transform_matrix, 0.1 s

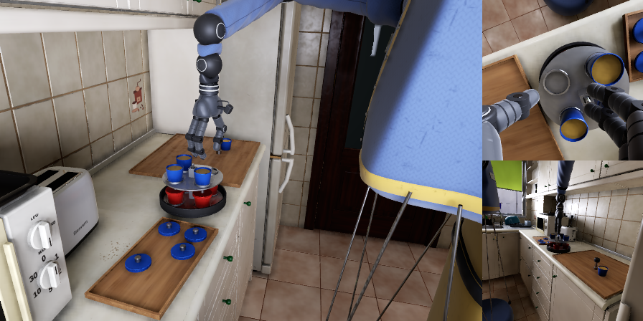R 644 -156 1080, 0 1 -100, 20 98 1, 64, tips 0 -44 177, 15 42 178, -15 42 178. Base. Camera 156 759 1462, 35 -86 -38, -92 -39 4
matrix: -0.980 0.199 0.003 0.644 0.199 0.980 0.010 -0.156 -0.001 0.010 -1.000 1.080; gripper: 0.064; thumb: 0.000 -0.044 0.177; index: 0.015 0.042 0.178; middle: -0.015 0.042 0.178
base: 0.000 0.000 0.000

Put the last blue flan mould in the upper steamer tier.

matrix: -0.998 0.067 0.002 0.663 0.067 0.998 0.004 -0.211 -0.001 0.004 -1.000 1.071; thumb: 0.000 -0.043 0.177
